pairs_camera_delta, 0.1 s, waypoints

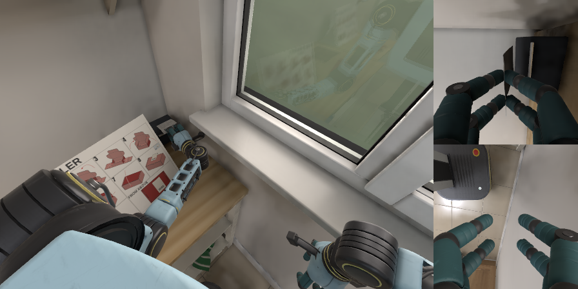R 225 299 450, 3 64 77, 57 -64 51, 30, tips 19 -23 131, 19 23 131, -19 23 131, -19 -23 131. L -189 -61 816, -58 -50 65, 9 75 66, 0, tips 18 3 131, 19 -8 131, -19 -6 131, -19 6 130. Base. Head 35 48. Camera 695, 0 -67 -74

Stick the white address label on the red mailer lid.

R: position x=+1 y=+0 z=+0 rotation rx=-0.1 ry=+0.1 rz=-0.1 grip=+1 thumb thumb_x=+0 thumb_y=+0 thumb_z=+0 index index_x=+0 index_y=+0 index_z=+0 middle middle_x=+0 middle_y=+0 middle_z=+0 ring ring_x=+0 ring_y=+0 ring_z=+0 | L: position x=+27 y=+33 z=-38 rotation rx=+0.0 ry=+2.2 rz=+3.3 thumb thumb_x=+0 thumb_y=-10 thumb_z=-5 index index_x=+0 index_y=+14 index_z=-7 middle middle_x=+0 middle_y=+17 middle_z=-8 ring ring_x=+0 ring_y=-12 ring_z=-6 | base forward=+0 left=+0 turn_left=+0.0 | head pan=-0.2 tilt=+0.0
